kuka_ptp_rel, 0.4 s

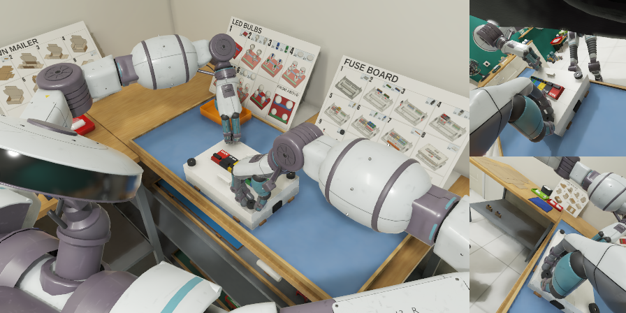R joints 139 60 -99 131 100 -51 -7, 557 -91 96, -1 0 -100, 26 97 -1, 15, tips 21 40 153, 33 76 154, 9 74 153. L joints 131 31 -94 74 131 -92 -95, 781 92 98, 2 -1 -100, 74 67 1, 15, tips 21 -40 153, 33 -76 154, 9 -75 153. Torso joints 278. Camera -44 -398 824, 66 38 -65, 46 -89 -6

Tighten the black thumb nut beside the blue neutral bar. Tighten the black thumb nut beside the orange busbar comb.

R: PTP_REL {A1 2.10, A2 0.31, A3 -1.66, A4 5.27, A5 -17.53, A6 -2.35, A7 30.55}
R: GRIP(1.1)
R: SET_thumb({thumb_x -1.3, thumb_y -12.1, thumb_z 3.6})
R: SET_index({index_x 1.0, index_y 6.9, index_z 2.0})
R: SET_middle({middle_x 0.1, middle_y 4.3, middle_z 1.6})
L: PTP_REL {A1 0.86, A2 -6.74, A3 -2.19, A4 -5.46, A5 -4.11, A6 -15.11, A7 -25.16}
L: GRIP(1.4)
L: SET_thumb({thumb_x -1.2, thumb_y 14.0, thumb_z 4.5})
L: SET_index({index_x 1.2, index_y -6.5, index_z 2.3})
L: SET_middle({middle_x 0.1, middle_y -5.2, middle_z 1.9})
